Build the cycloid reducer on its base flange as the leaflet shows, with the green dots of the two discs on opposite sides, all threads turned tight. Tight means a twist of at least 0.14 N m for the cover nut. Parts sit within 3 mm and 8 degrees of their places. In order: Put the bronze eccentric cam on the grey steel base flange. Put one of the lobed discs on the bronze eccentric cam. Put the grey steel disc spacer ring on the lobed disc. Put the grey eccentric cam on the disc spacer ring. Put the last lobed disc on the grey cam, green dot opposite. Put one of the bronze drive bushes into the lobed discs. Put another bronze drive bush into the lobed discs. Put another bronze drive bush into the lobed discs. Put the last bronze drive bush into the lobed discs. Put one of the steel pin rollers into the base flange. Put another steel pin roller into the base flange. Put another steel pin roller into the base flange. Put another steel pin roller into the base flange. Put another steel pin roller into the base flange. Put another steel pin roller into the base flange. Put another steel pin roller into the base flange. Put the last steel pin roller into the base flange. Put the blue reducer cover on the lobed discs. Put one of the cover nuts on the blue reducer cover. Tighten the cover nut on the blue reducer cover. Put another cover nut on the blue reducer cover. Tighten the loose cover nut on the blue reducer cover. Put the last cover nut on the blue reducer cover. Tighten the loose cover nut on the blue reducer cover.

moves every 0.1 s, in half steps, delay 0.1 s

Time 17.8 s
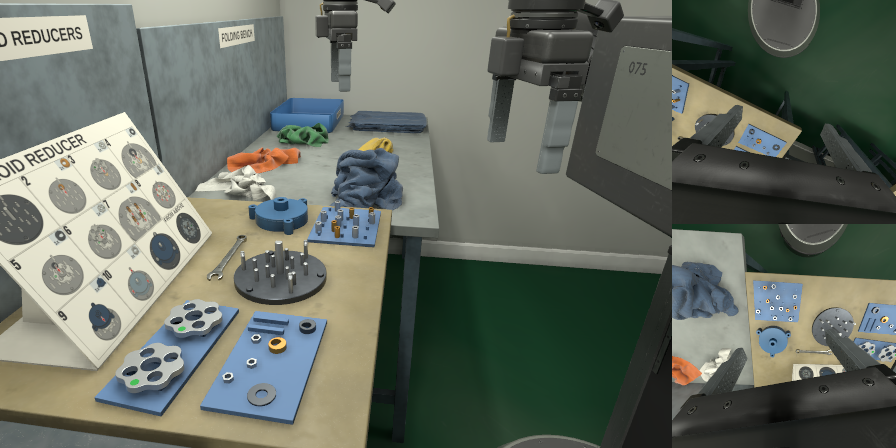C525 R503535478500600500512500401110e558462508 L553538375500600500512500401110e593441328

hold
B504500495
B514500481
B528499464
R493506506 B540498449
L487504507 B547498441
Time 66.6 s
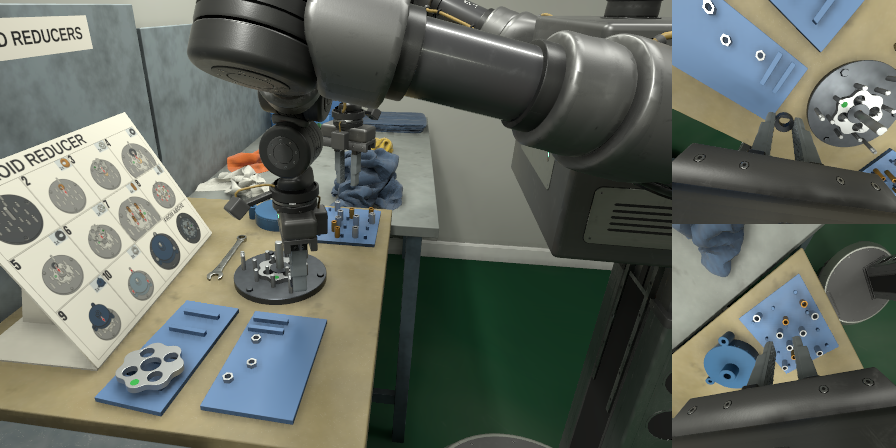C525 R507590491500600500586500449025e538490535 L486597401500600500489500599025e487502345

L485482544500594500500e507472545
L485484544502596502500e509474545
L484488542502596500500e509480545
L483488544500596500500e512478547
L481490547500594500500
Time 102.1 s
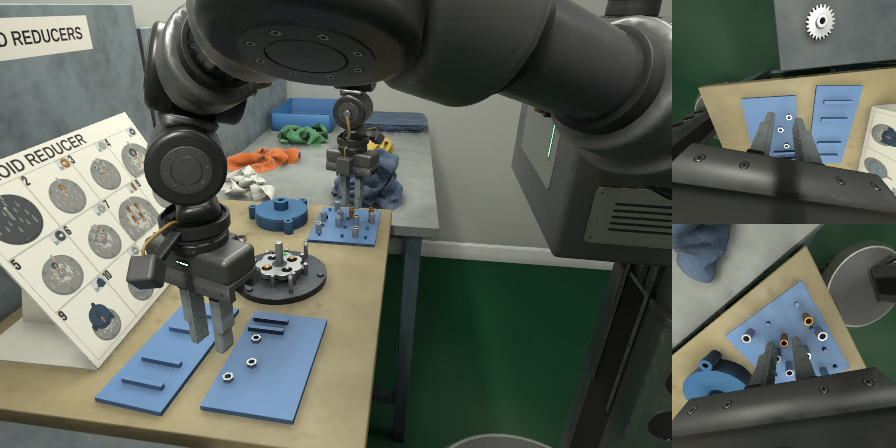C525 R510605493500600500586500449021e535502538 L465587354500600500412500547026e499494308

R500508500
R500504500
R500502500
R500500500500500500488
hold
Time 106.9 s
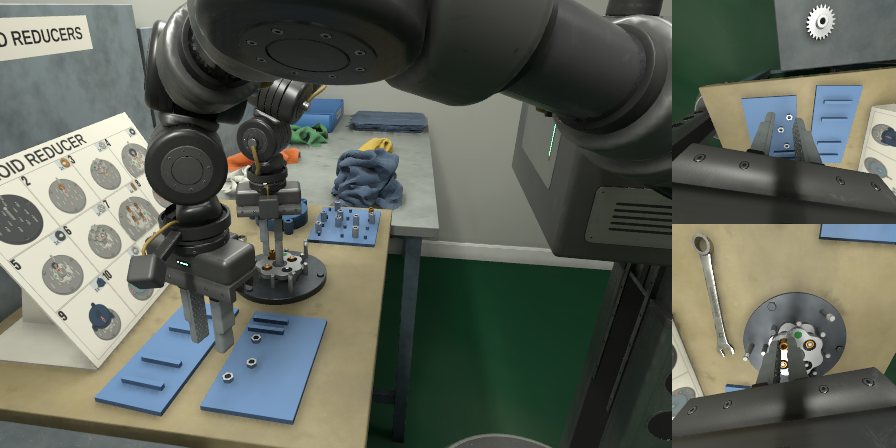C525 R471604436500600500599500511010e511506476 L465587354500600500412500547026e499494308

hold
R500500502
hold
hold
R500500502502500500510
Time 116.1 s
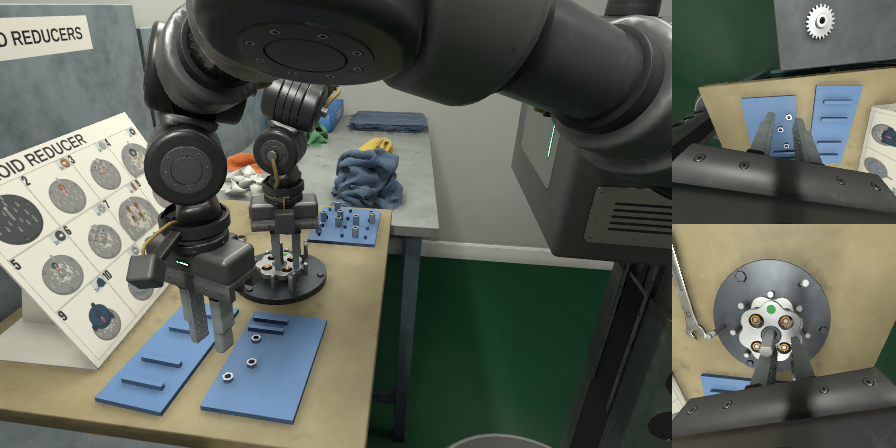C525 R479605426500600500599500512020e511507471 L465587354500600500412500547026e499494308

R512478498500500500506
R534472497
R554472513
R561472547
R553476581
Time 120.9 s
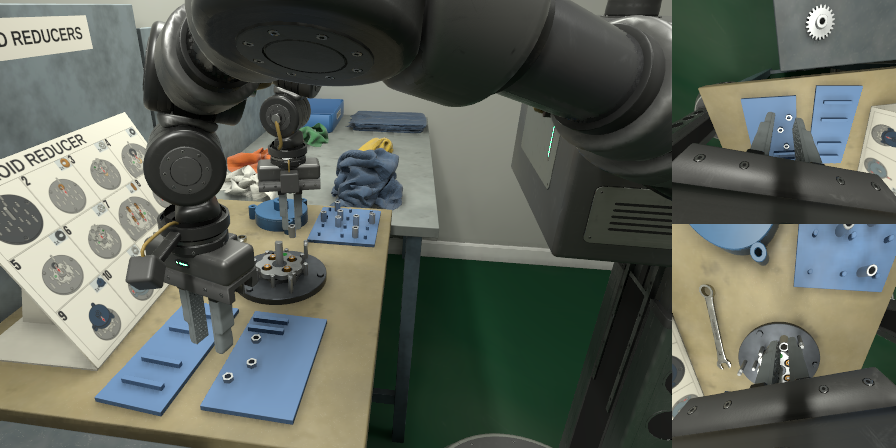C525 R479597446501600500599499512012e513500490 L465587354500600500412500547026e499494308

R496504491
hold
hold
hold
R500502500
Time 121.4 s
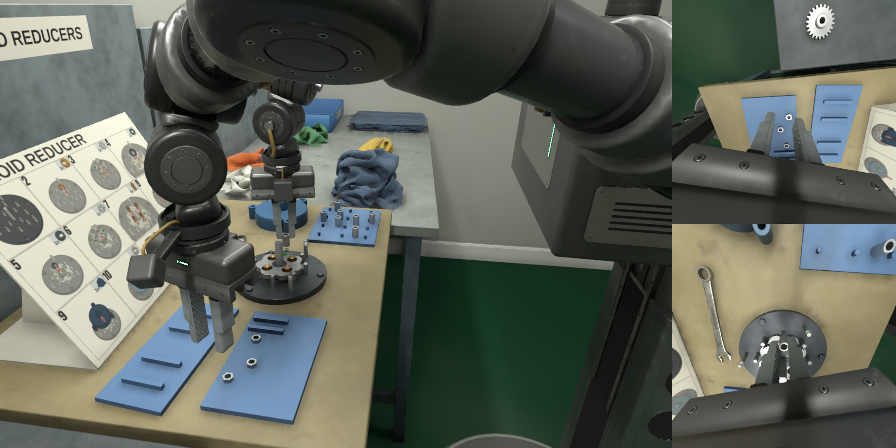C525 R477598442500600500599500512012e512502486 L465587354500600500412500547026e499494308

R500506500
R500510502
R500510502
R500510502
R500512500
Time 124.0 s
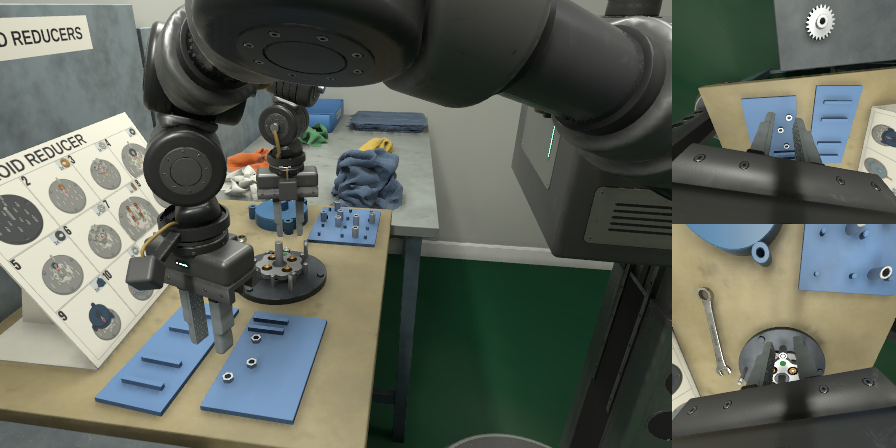C525 R480600452500600500599500512026e514501495 L465588354500600500412500547026e499494308

R591498573
R601506555
R602510538
R585514517
R561514500
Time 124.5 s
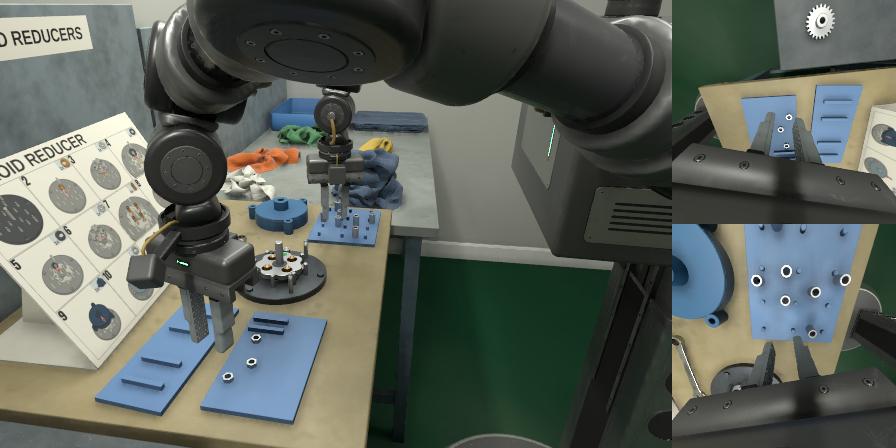C525 R503600468499600500599501512026e522499517 L465587354500600500412500547026e499494308

R533510493
hold
R502500498
hold
hold
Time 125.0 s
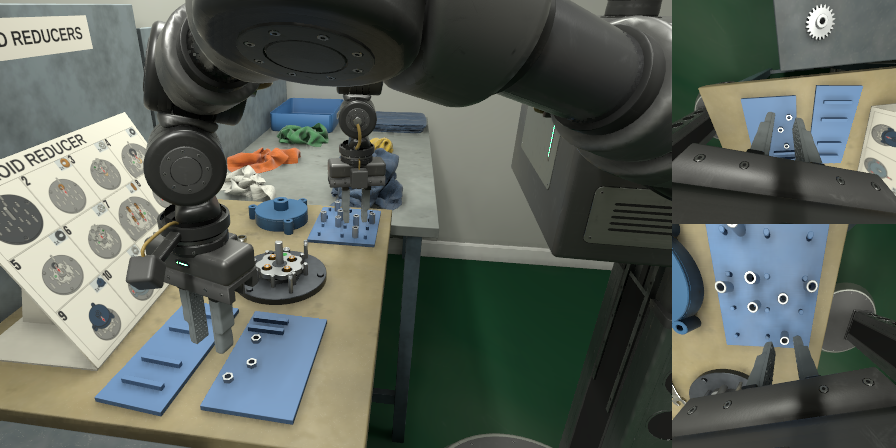C525 R511602468500600500599500512026e522500519 L465587354500600500412500547026e499494308

R500504500
R500512498500500500497e494506493
R502518498e494508493
R500518500
R500514502
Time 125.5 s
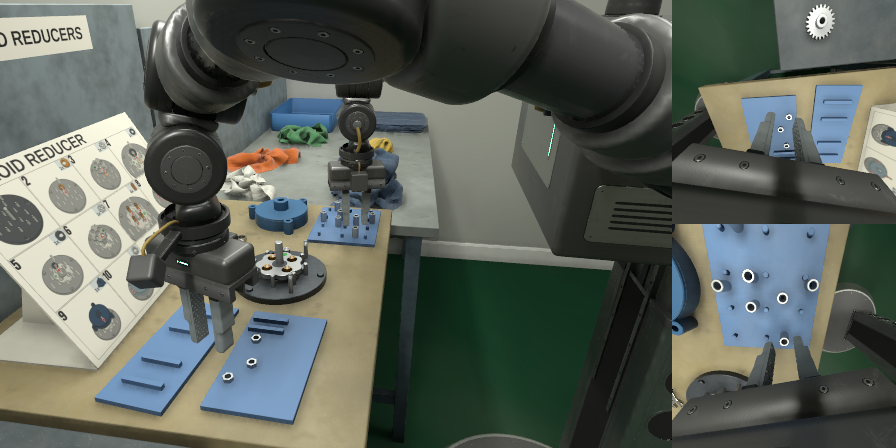C525 R511604468500600500599500512023e522501518 L465587354500600500412500547026e499494308

R500508500
R500506500
hold
hold
R500500500500500500488
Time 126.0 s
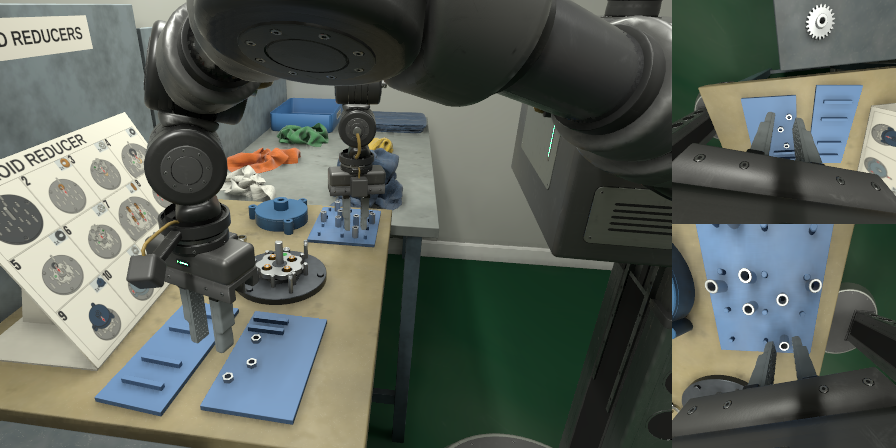C525 R511607468500600500599500512023e521503518 L465587354500600500412500547026e499494308

hold
hold
hold
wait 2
R500504500
R500506500
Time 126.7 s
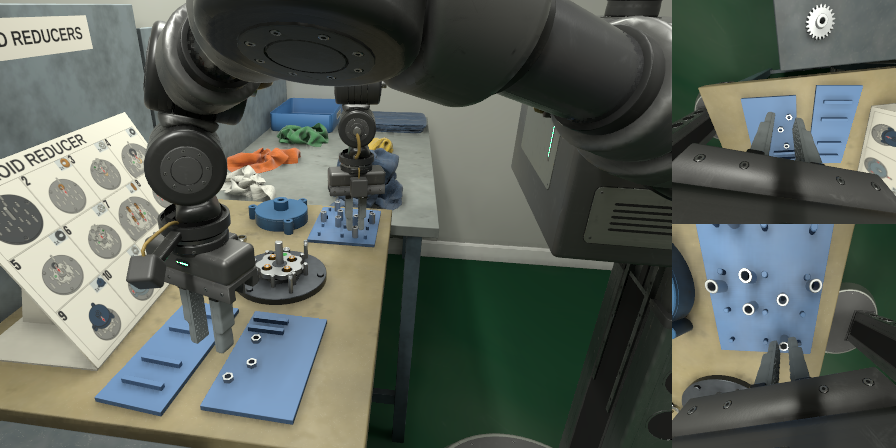C525 R511607468500600500599500512013e521503518 L465587354500600500412500547026e499494308

hold
R500504500
hold
hold
R500490500
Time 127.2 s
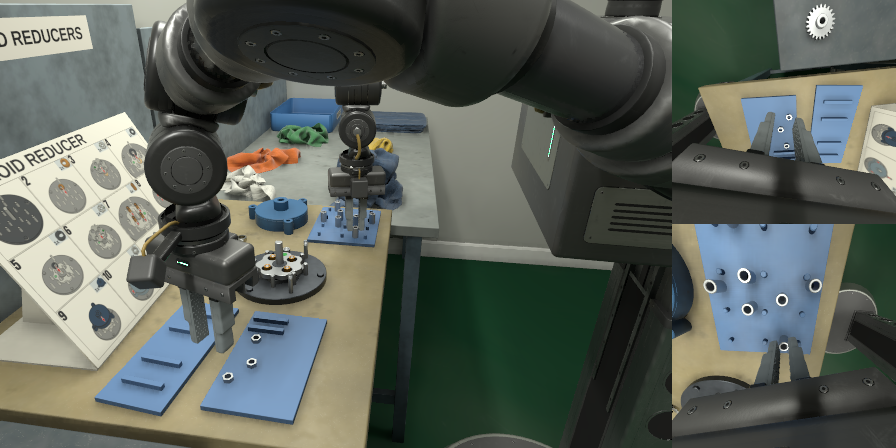C525 R511607468500600500599500512013e521503518 L465587354500600500412500547026e499494308

R497476496500500500493
R487464478500500500493
R474460454500500500493
R458464425
R448472405e471484408
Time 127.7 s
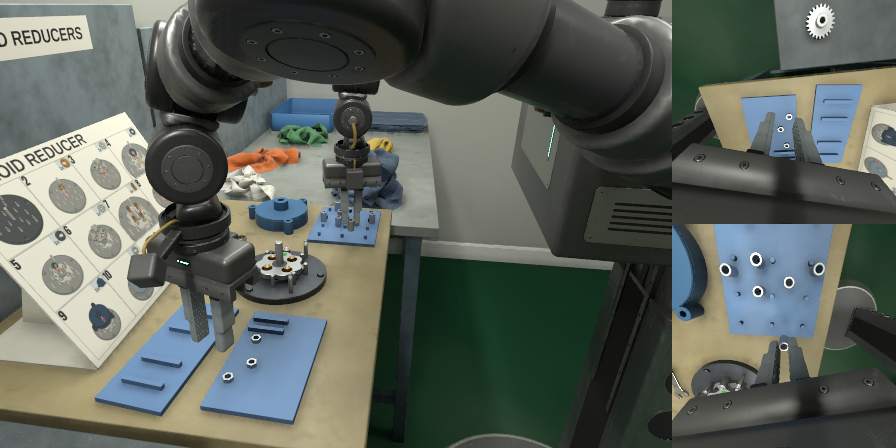C525 R507600462500600500599500512012e521499514 L465587354500600500412500547026e499494308

R441482392e470490392
R437488391e473498389
R433492393e479506388
R430496398
R425502403
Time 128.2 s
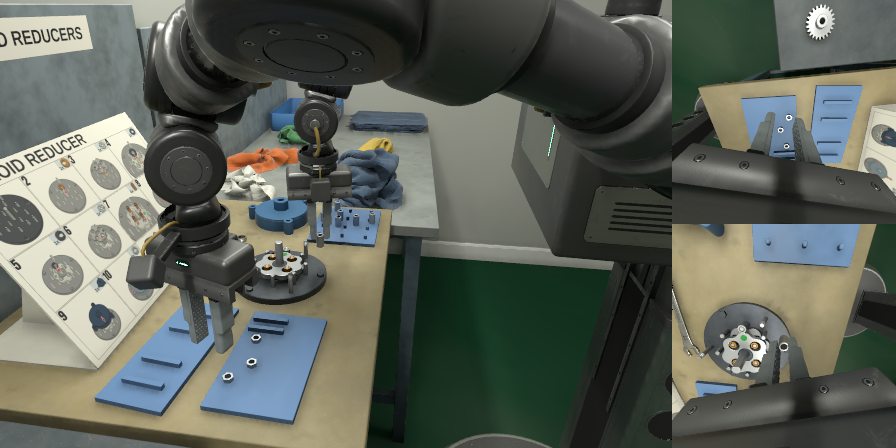C525 R492596435501600500599499512012e514497488 L465587354500600500412500547026e499494308

R421506412
R424510438
R435512464
R463508489
R486504501
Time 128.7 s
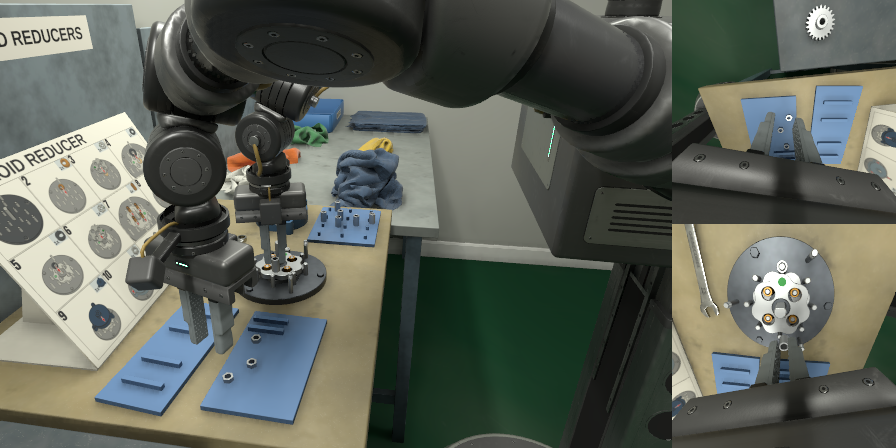C525 R474598418501600500599499512012e512504463 L465587353500600500412500547026e499494308

hold
hold
hold
R500502500
R500506502
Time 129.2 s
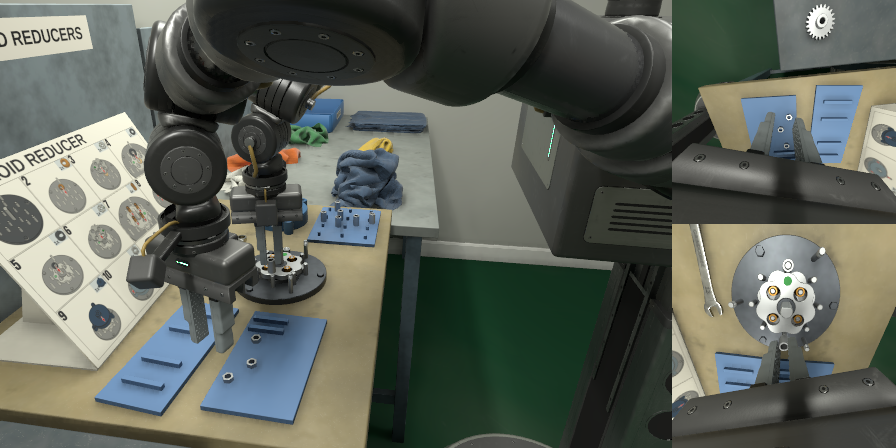C525 R473598418500600500599500512012e512505462 L465587354500600500412500547026e499494308

R502508502
R502510502
R502512500
R500514500
R500514500
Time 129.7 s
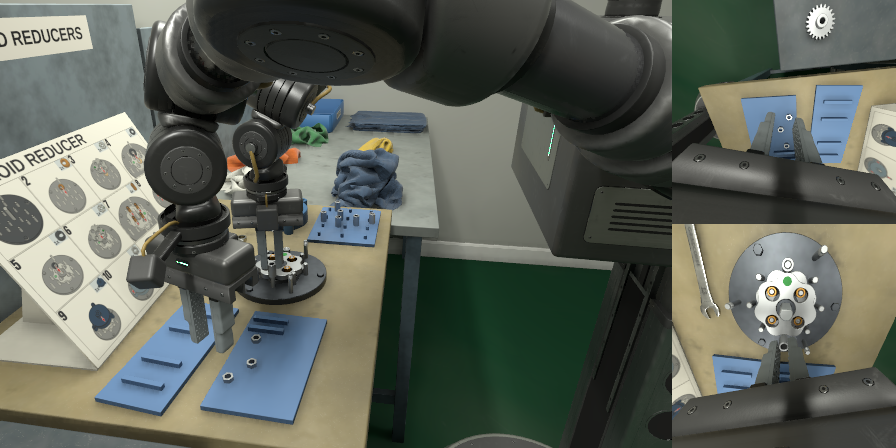C525 R473601419500600500599500512012e512507462 L465587354500600500412500547026e499494308

R500512502
R500510500
R500510500
R500512500
R500512500
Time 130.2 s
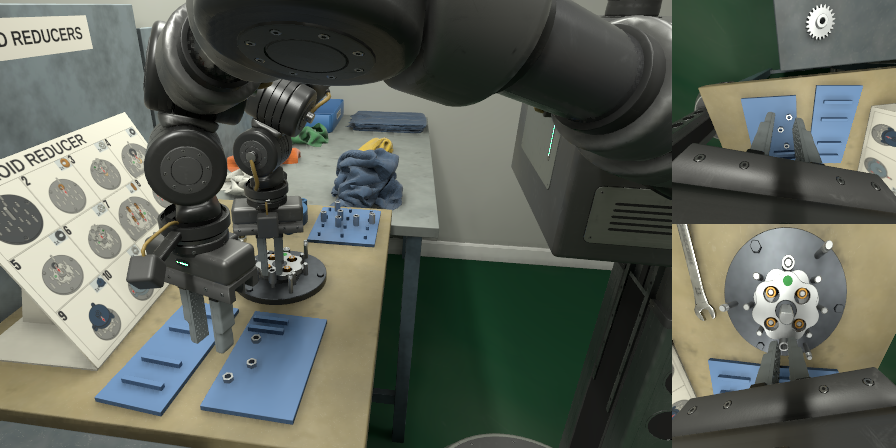C525 R473604419500600500599500512012e512509461 L465587354500600500412500547026e499494308

R500508502
hold
hold
R500500502500500500510
hold
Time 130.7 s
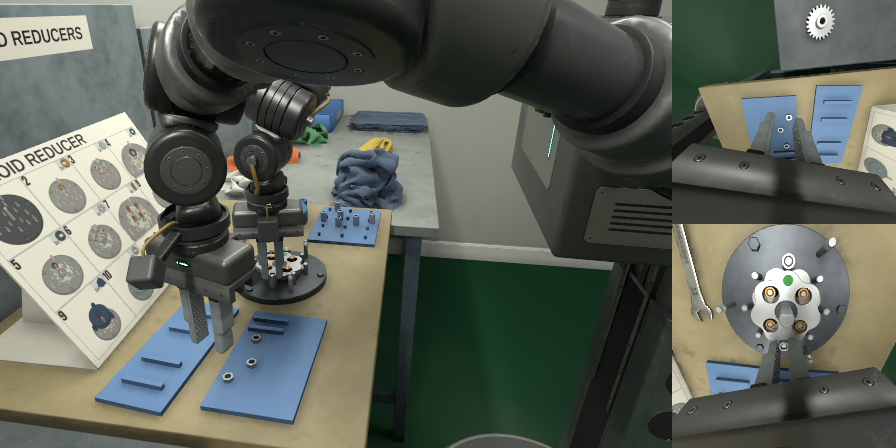C525 R473605419500600500599500512012e511510461 L465587354500600500412500547026e499494308

hold
hold
R500498498
R500490498
R500480502500500500504
R504460511
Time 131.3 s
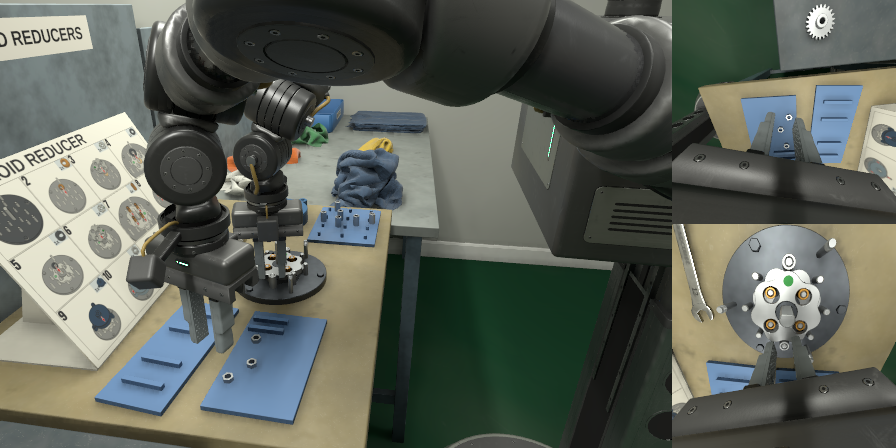C525 R473605419500600500599500512022e511510461 L465587354500600500412500547026e499494308

R511442524e506448529
R528430545
R548430564
R559456586
R562486604
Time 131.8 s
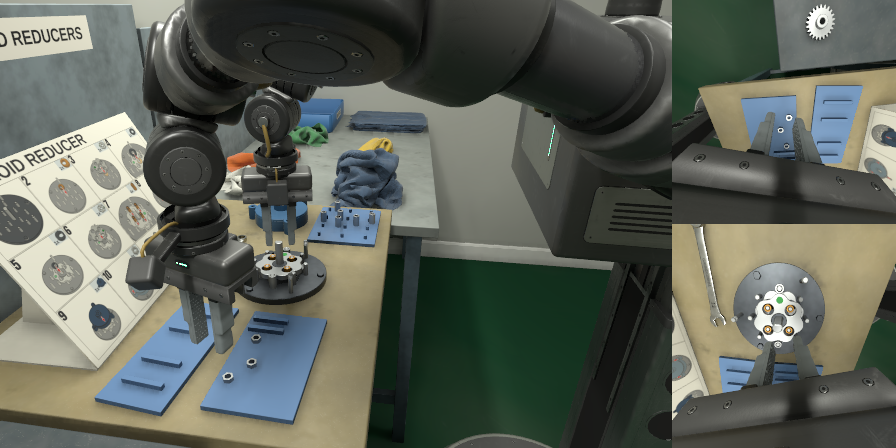C525 R478591426500600500599500512026e513497473 L465587354500600500412500547026e499494308

R556512611e516490615
R550524616e521496612
R546528615
R544530615
R542534614
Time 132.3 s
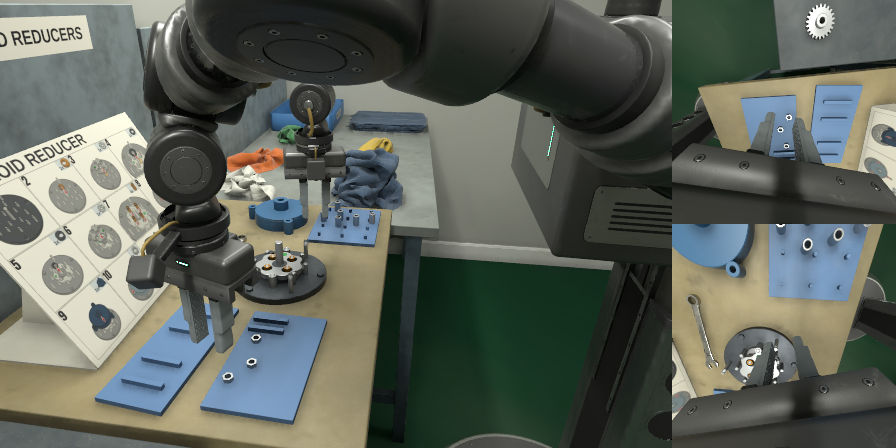C525 R492593454500600500599500512026e518494503 L465587354500600500412500547026e499494308

R539538610
R533536593502500500500e532518575
R527532570e525516554
R516518540e517506531
hold
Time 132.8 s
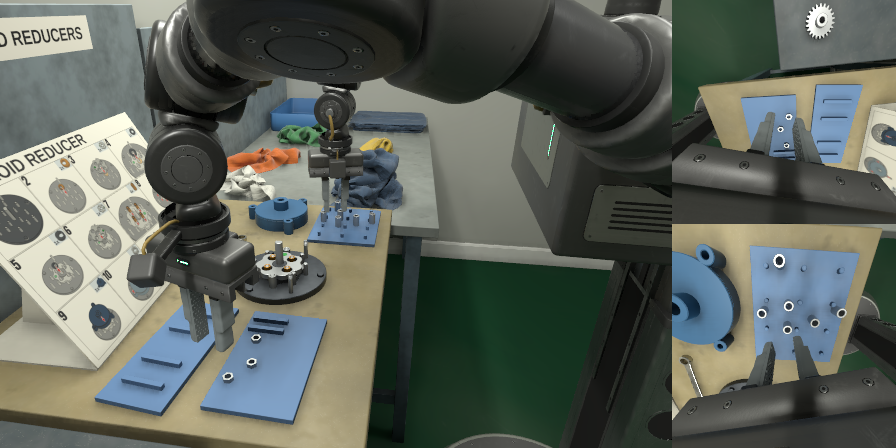C525 R501601479500600500599500512026e526499525 L465587354500600500412500547026e499494308

hold
hold
R500500500
R500504500
R500512500
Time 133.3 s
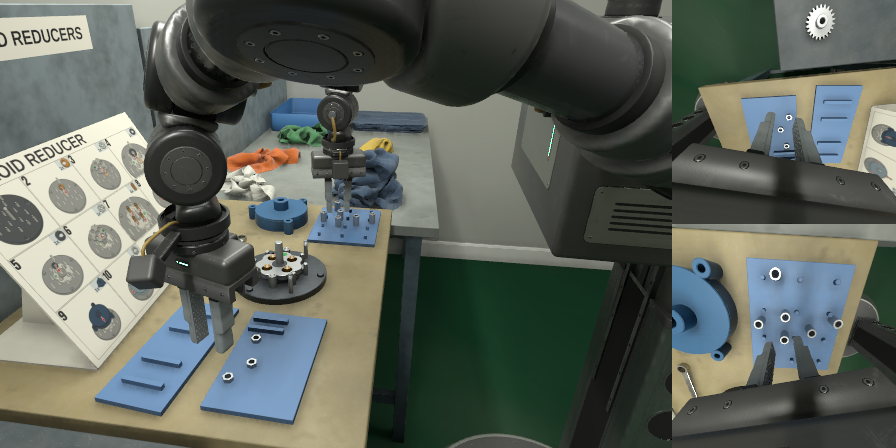C525 R502602481500600500599500512026e527499526 L465587354500600500412500547026e499494308

R500516500500500500497
R500516500
R500514500
R500512500
R500508500
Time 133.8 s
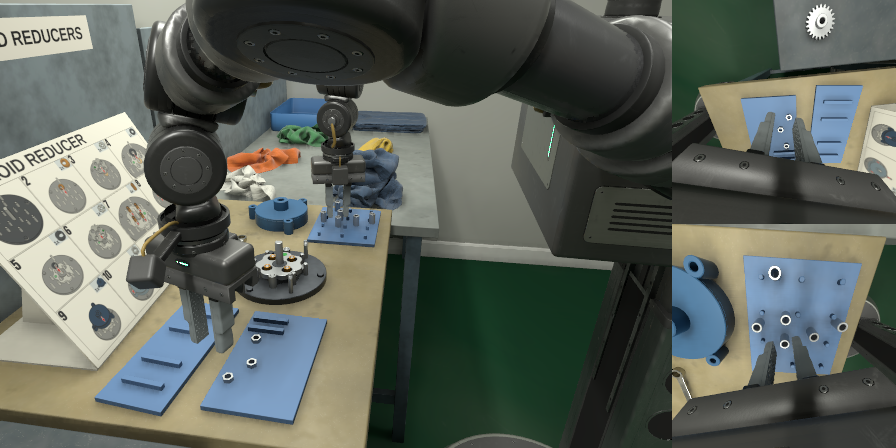C525 R502606481500600500599500512023e526502526 L465587354500600500412500547026e499494308

hold
hold
R502498500500500500488
hold
R500500500
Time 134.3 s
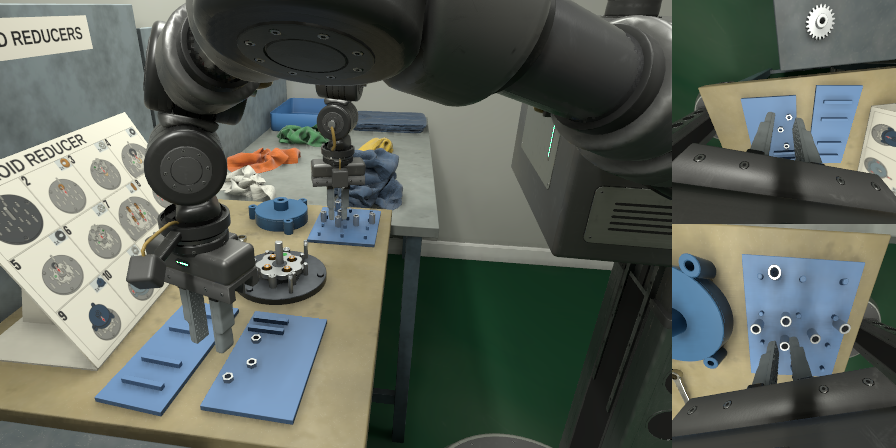C525 R502607481500600500599500512013e526503526 L465587354500600500412500547026e499494308

R500504500
R500506500
R500506500
hold
hold
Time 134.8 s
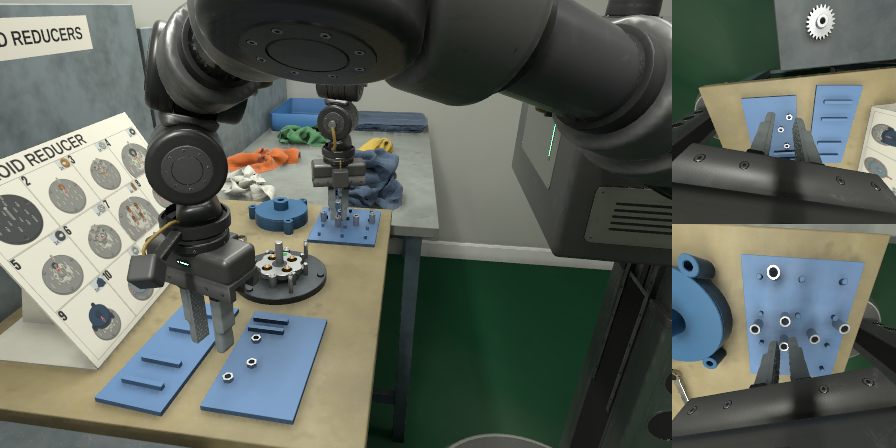C525 R502607481500600500599500512013e526503526 L465587354500600500412500547026e499494308

hold
R500494500
R500484500
R500470500
R499460494500500500493
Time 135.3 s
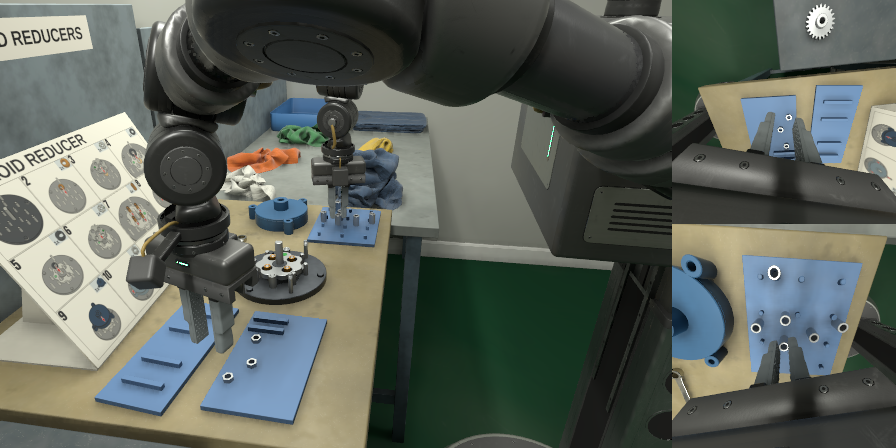C525 R502605481500600500599500512013e526502526 L465587354500600500412500547026e499494308

R490456463500500500493
R479456429500500500493e476470442
R471464400e464474414
R466474384e461480400
R464484377
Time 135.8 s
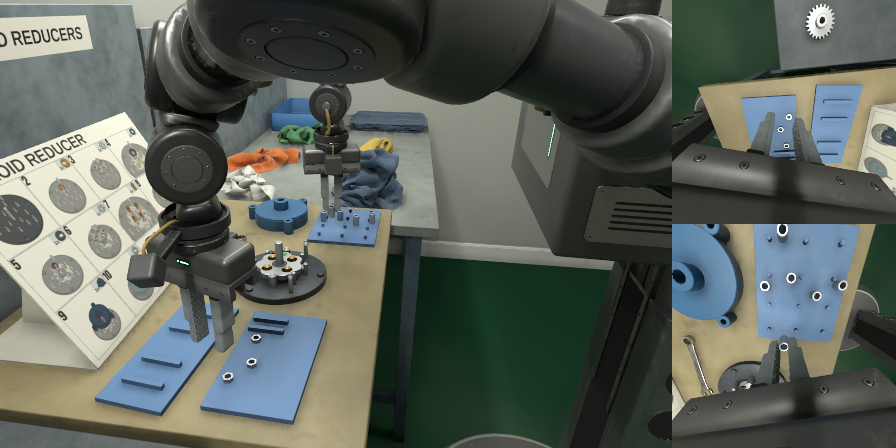C525 R498595466500600500599500512012e523495516 L465587354500600500412500547026e499494308

R464492375
R466502376
R468512382
R474522403
R482528430e489522427
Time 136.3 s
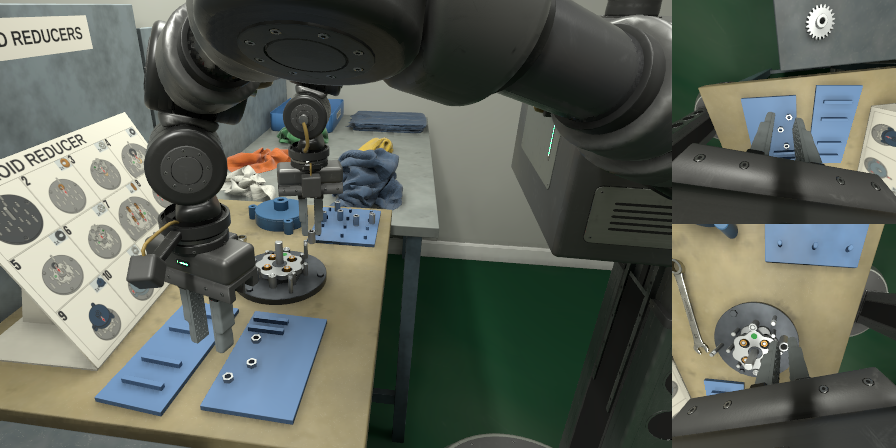C525 R489595435501600501599499512012e514497487 L465587354500600500412500547026e499494308

R491520465e495514464
R496506491e498506490
Re500500502
hold
hold
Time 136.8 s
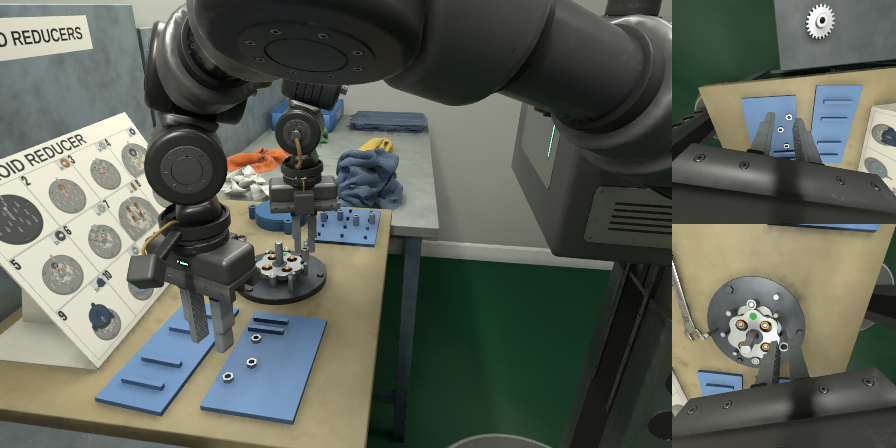C525 R487598429500600500599500512012e512501478 L465587354500600500412500547026e499494308

R500502500
R500506500
R500510500
R500510500
R502512500
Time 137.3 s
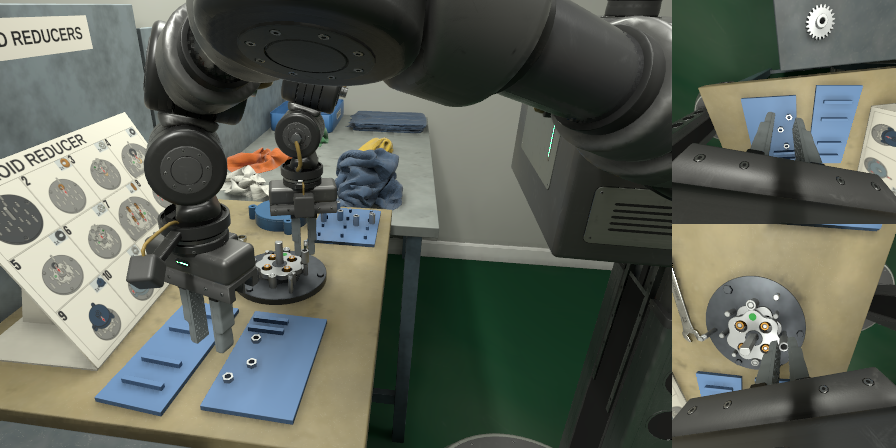C525 R487600429500600500599500512012e512501477 L465587354500600500412500547026e499494308

R502512500
R500514502
R500512502
R500512500
R500512500
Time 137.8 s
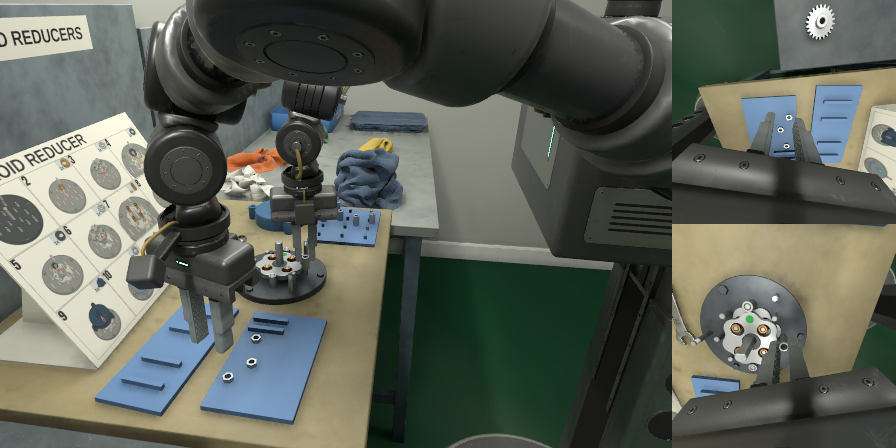C525 R487603429500600500599500512012e511504477 L465587354500600500412500547026e499494308

R500512500
R500510500
R500508502
hold
hold
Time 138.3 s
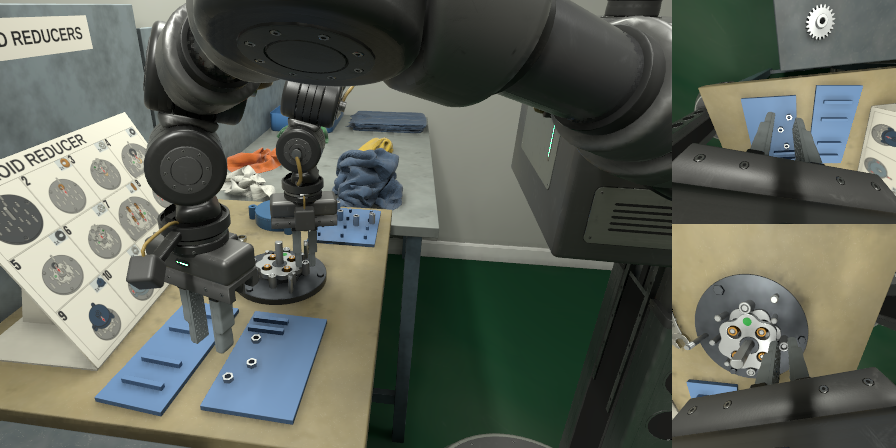C525 R487606429500600500599500512012e511506477 L465587354500600500412500547026e499494308

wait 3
R500498500500500500510
hold
hold
R500500500
hold
R500492500
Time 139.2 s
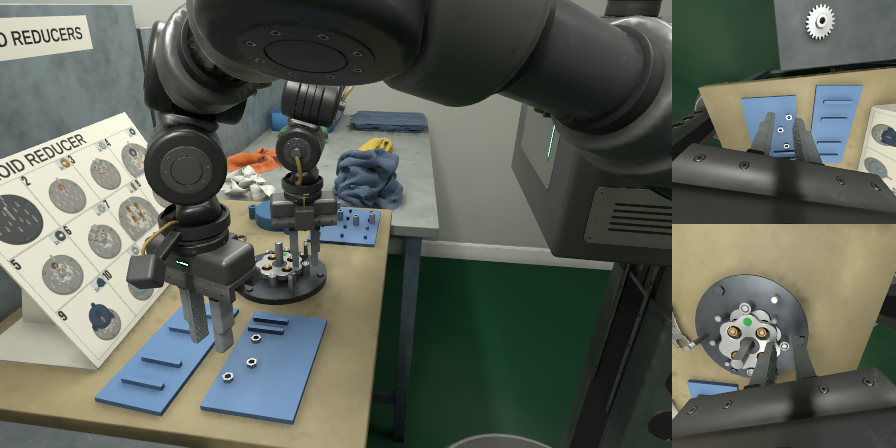C525 R487605429500600500599500512022e511506477 L465587354500600500412500547026e499494308

R502482502500500500504
R510472518500498500500
R519466541
R531468569500496500500
R542476594500494500500e519466594
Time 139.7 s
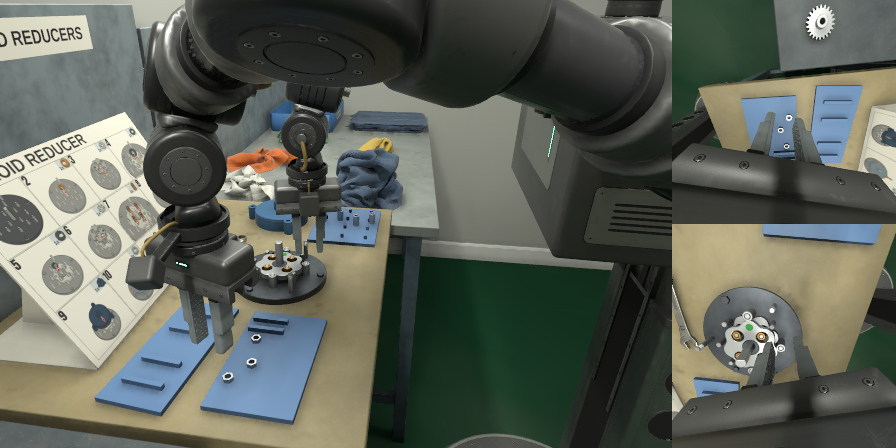C525 R489600434500600500599500513026e512502482 L465587354500600500412500547026e499494308

R550488606500492500500e525472603
R551496608500492500500e530480606
R551504608500492498500e534492605
R551508608500492498500e539496602
R550514606500492500500
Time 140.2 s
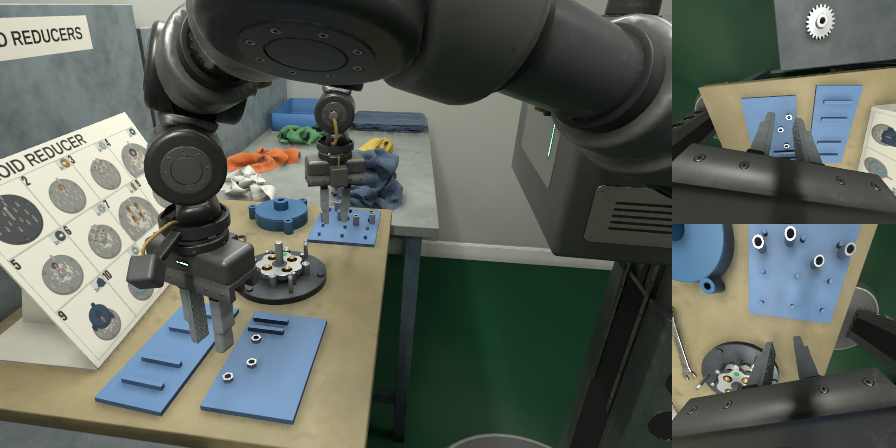C525 R501598460500600500598500519026e519496507 L465587354500600500412500547026e499494308

R548516603500492500500
R540518588502494500500
R532518565
R517512535
R505504513
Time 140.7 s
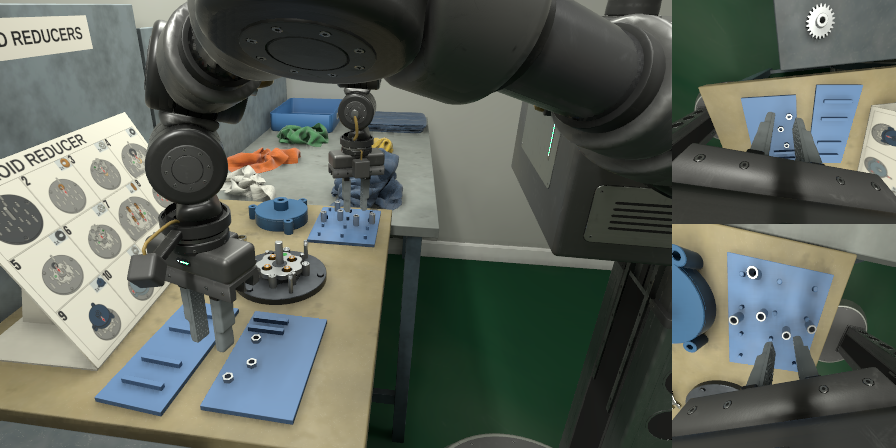C525 R512602482500600500597500524026e529499529 L465587354500600500412500547026e499494308

hold
hold
hold
R502508500500498500500
R502516500500498500497
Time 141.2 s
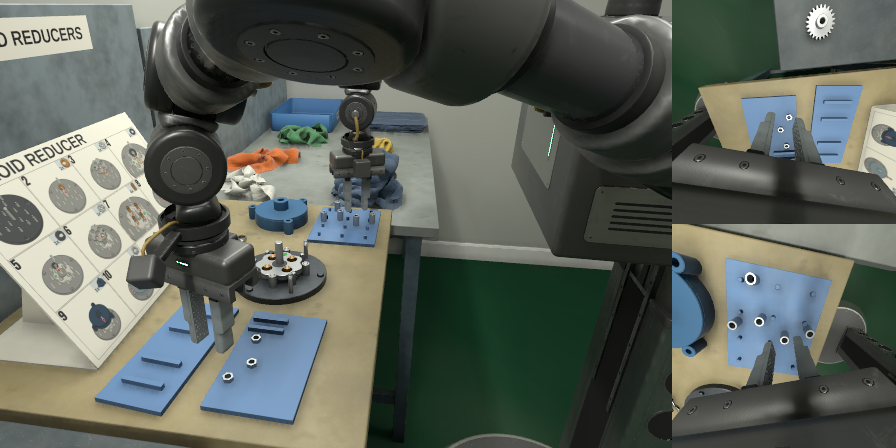C525 R512602483500600500597500524026e530499530 L465587354500600500412500547026e499494308

R500518500
R498516500
R500512500
R502508500
R500504500
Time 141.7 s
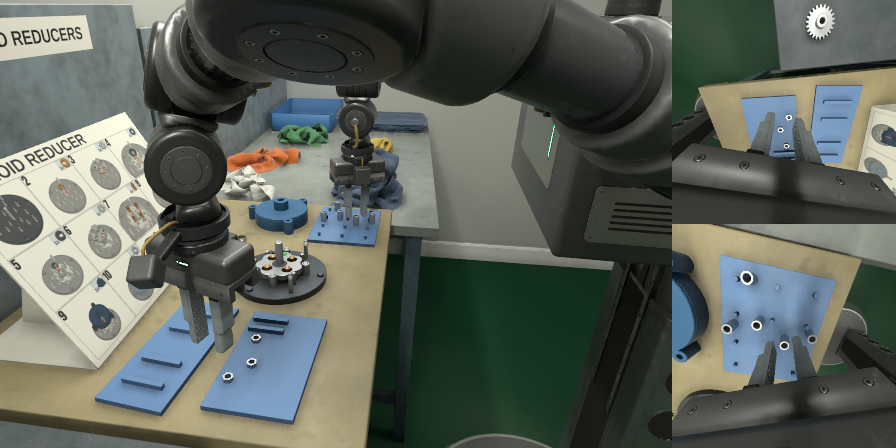C525 R512606483500600500597500525023e529502530 L465587354500600500412500547026e499494308

hold
hold
R500500498500500500488
hold
hold
hold
